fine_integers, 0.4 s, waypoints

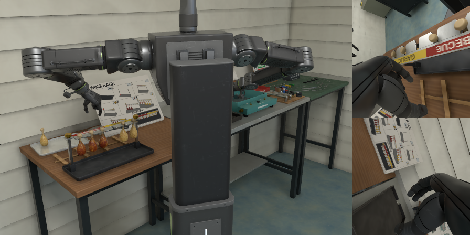R 521 -328 1061, 57 -3 -82, 56 74 37, 50, tips 12 8 105, 20 71 105, 5 70 105, -8 34 55, -18 33 50. L 398 359 1075, 43 7 -90, 29 93 22, 30, tips 13 -10 105, 13 -68 106, 5 -36 62, -8 -34 55, -18 -33 50. Base. Camera -1109 313 1534, 92 -21 -32, -23 -97 -2
52063,-32777,106070,9293,23786,2559,5005,1246,786,10465,1958,7073,10525,529,7030,10542,-820,3381,5539,-1819,3295,4966,39805,35910,107538,4710,26672,2081,2965,1260,-994,10474,1303,-6806,10561,545,-3631,6214,-837,-3385,5530,-1772,-3329,5016,0,0,0

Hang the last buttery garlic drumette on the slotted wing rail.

52077,-32782,106050,9294,23781,2567,4995,1240,755,10461,1956,7090,10525,526,7038,10541,-823,3405,5457,-1805,3296,4975,44923,43282,107138,-1344,27238,5593,2963,1303,-1046,10470,1313,-6801,10546,546,-3632,6223,-842,-3400,5503,-1751,-3324,5027,-3,-5,-1
